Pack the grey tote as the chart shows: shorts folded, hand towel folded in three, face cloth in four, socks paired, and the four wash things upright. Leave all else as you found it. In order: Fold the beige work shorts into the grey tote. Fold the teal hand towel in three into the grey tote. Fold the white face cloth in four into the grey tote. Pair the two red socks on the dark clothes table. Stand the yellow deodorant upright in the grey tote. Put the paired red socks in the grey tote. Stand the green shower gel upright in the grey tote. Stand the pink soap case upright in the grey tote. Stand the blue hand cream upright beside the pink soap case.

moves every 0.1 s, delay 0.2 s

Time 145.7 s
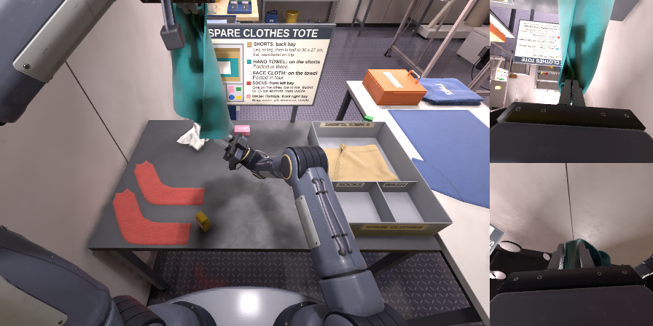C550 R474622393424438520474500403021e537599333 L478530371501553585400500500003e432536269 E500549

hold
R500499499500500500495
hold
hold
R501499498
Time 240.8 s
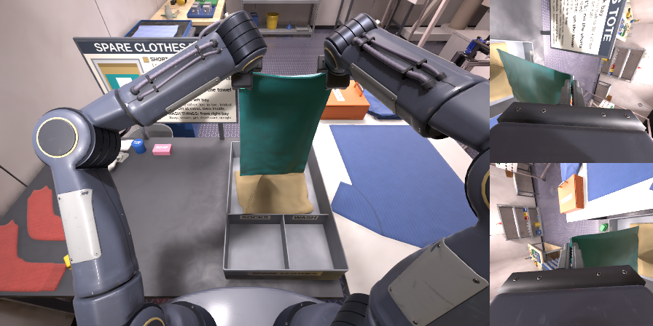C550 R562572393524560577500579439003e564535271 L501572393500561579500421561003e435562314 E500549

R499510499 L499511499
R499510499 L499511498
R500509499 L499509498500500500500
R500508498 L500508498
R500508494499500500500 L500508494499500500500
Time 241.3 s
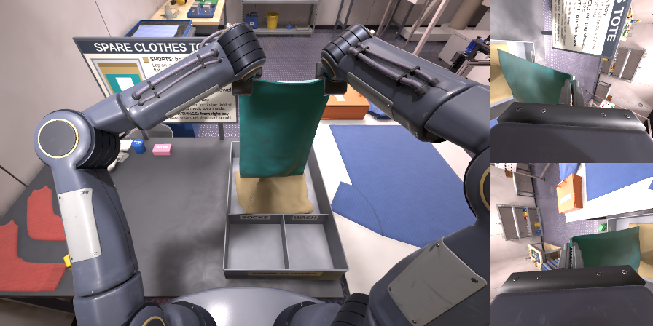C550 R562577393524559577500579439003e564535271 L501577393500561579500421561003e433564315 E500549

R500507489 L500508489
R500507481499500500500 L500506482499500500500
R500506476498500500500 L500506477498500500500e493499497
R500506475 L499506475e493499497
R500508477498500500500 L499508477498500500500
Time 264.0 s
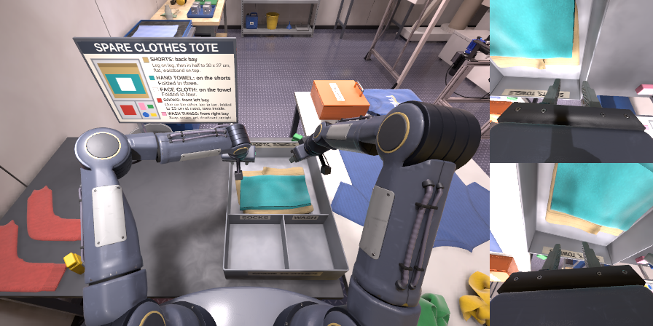C550 R553657391482588543409502458041e566554306 L498657386502590543400500505042e430583326 E500549

Le520474490
Le521477490
Le522480490
Le522482489
Le522484490
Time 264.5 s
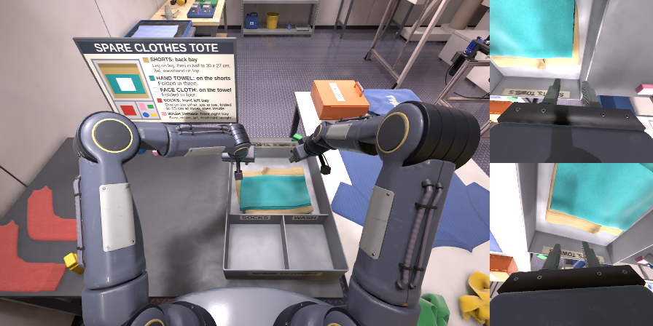C550 R552657391482588543409502458041e566554307 L498658386502591542400500505042e440569320 E500549

Le518489492
hold
L499499499
hold
hold
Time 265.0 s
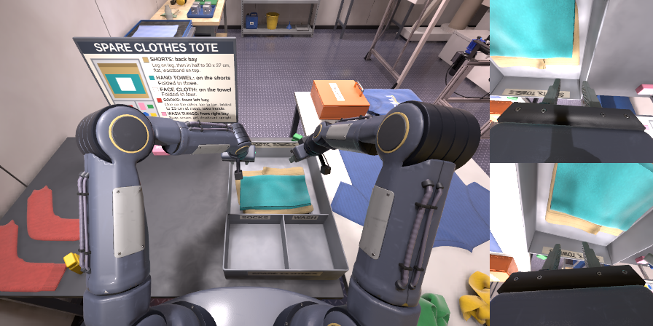C550 R552657391482588543409502458041e566554307 L498657386502591542400500505042e449561315 E500549

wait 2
B500501500
B501502501
B501503502
B501504502
B501505502
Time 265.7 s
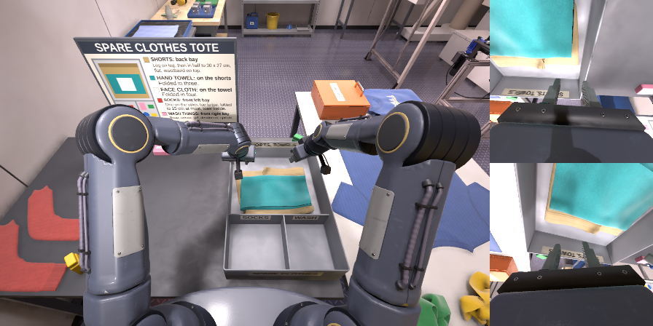C550 R552657392482588543409502458041e566554306 L498657387502591542400500505042e449561315 E500549

B502506503
B502507503
B502508503
B502509504
B503509504
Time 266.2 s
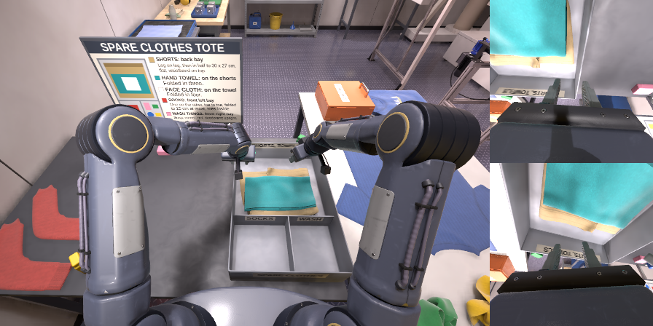C550 R552657391482588543409502458041e566554306 L498657386502591542400500505042e450561315 E500549

B503509504
R500499499 B503509504
B503510505
B503511505
B503511505
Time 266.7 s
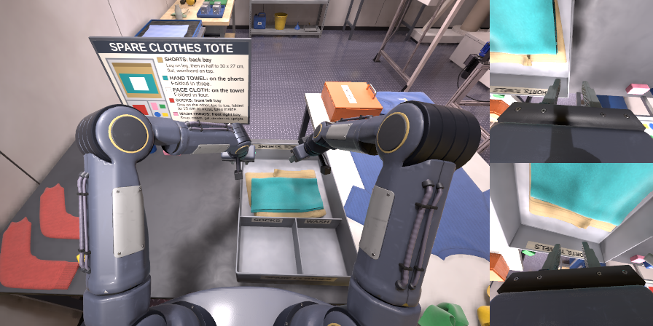C550 R552657391482588543409502458041e566554306 L498657386502591542400500505042e450561315 E500549

B503510505
B503510504
B503510504
B502510504
B502509505
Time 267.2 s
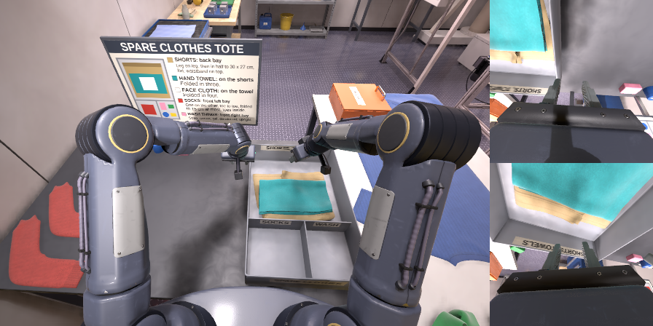C550 R552657391482588543409502458041e566554306 L497657386502591542400500505042e450561315 E500549

B502509504
B503508504
B502508503
B502507503
B502506503
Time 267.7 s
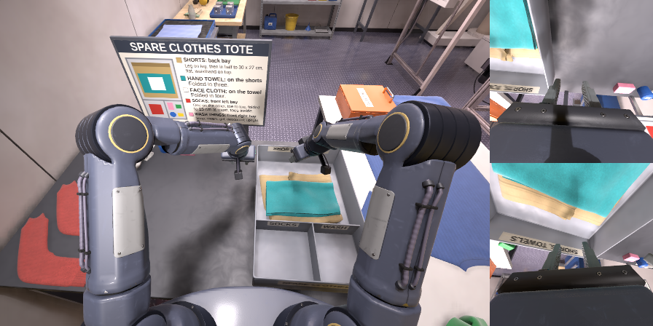C550 R553657391482588543409502458041e566554306 L498657387502591542400500505042e450561315 E500549

B502505503
B501504502
B501503501
hold
B500501500
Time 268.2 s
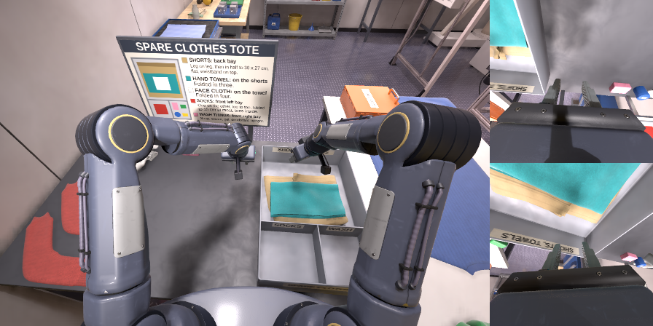C550 R553657391482588543409502458041e566553306 L498657386502591542400500505042e450561315 E500549

hold
hold
B500501501
hold
B501501501
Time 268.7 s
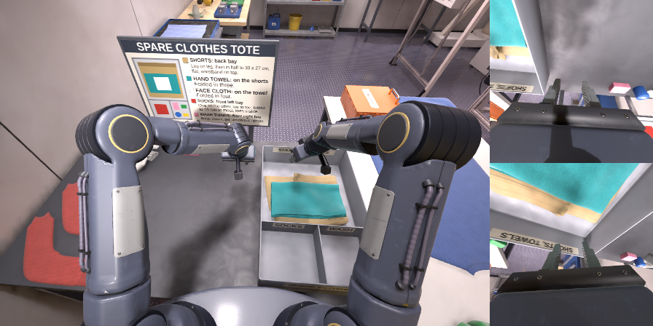C550 R552657391482588543409502458041e566553306 L498657386502591542400500505042e449561315 E500549

B501502501
B501502501
B500503501
B501503501
B501503501
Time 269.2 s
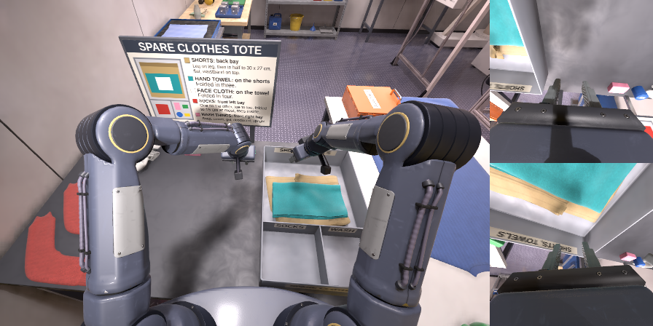C550 R553657391482588543409502458041e566554306 L498657386502591542400500505042e449561315 E500549

B501503501
B501504502
B501504502
B501504502
B501504502
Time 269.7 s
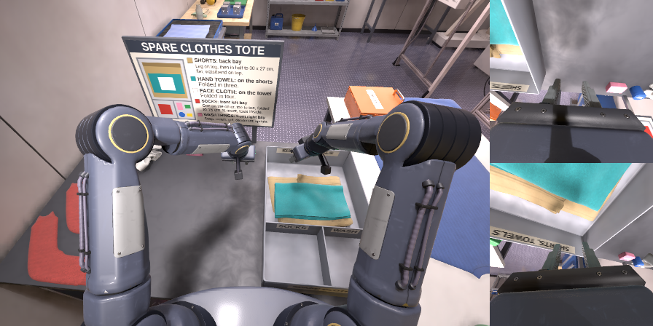C550 R552657391482588543409502458041e566554306 L498657386502591542400500505042e449561315 E500549

B501505502
B501505502
B502505502
B502505502
B501505502
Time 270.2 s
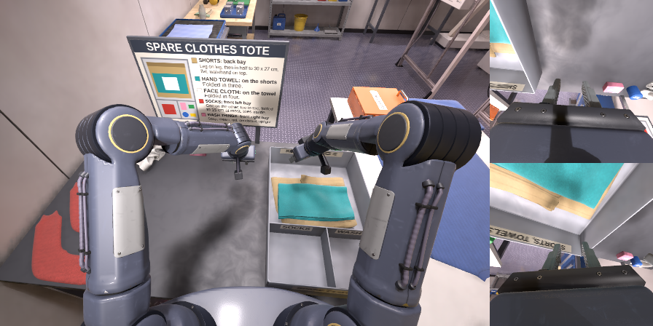C550 R553657391482588543409502458041e566554306 L498657386502591542400500505042e450561315 E500549

B500499500
hold
hold
hold
hold
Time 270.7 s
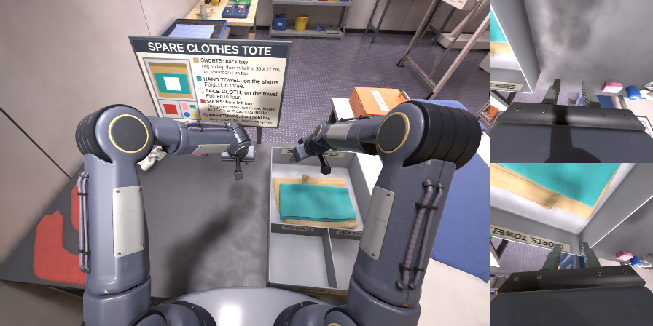C550 R552657391482588543409502458041e565553306 L497657386502591542400500505042e449561315 E500549

hold
hold
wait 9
B500498499
B499496498
B498495498
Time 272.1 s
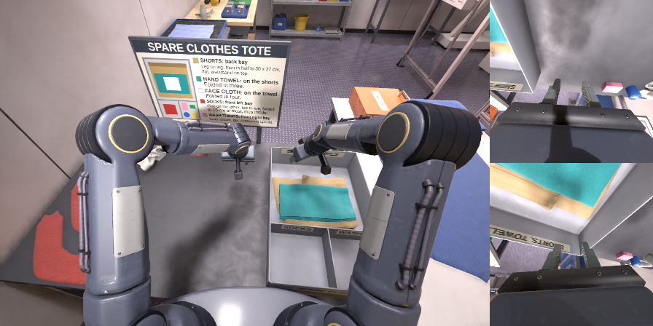C550 R552657391482588543409502458041e566553306 L498657386502591542400500505042e449561315 E500549

B498496498
B500502500
B501510501
B501520501
B500532500
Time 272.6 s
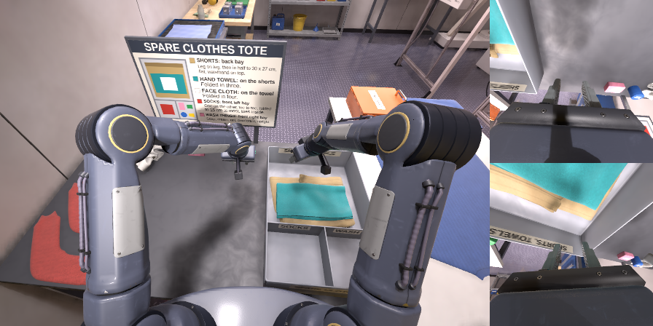C549 R552657392482588543409502458041e565553307 L497657387502591542400499505042e448561316 E500549

B500545499
B500553499
B500559499
B500562499
B500562499
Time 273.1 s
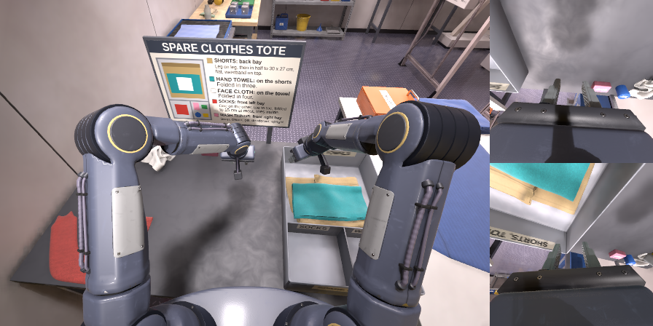C550 R552657391482588543409502458041e565553306 L497657386502591542400500505042e449561315 E500549

B500557500
B500548500
B500539500
B500525500
B500513500
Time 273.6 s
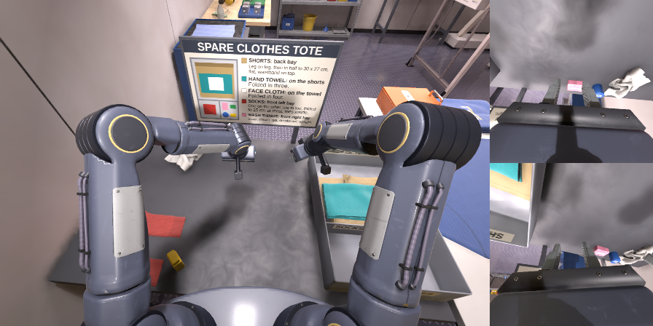C550 R553657391482588543409502458041e566553306 L498657386502591542400500505042e450561315 E500549

B502509505
B506517517
B510531531
B514545542
B516552548
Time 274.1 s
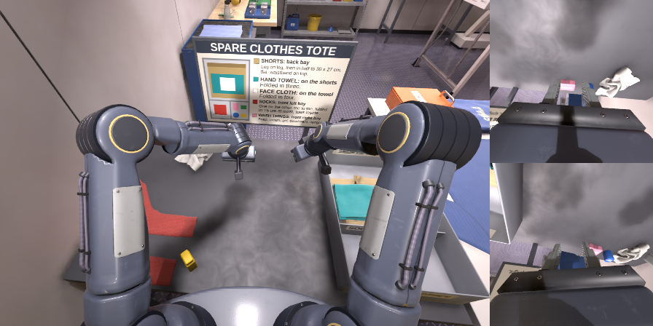C549 R552657392482588543409502458041e564554307 L497657387502591542400499505042e447561316 E500549

B517554551
B517552550
B515545544
B511533533
B506520520
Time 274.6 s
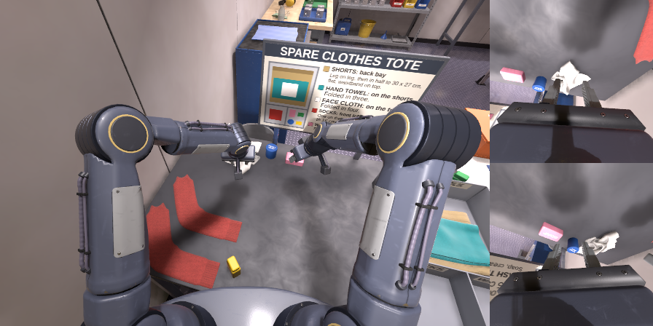C550 R553657391482588543409502458041e566553306 L498657386502591542400500505042e449561315 E500549

hold
hold
hold
hold
hold
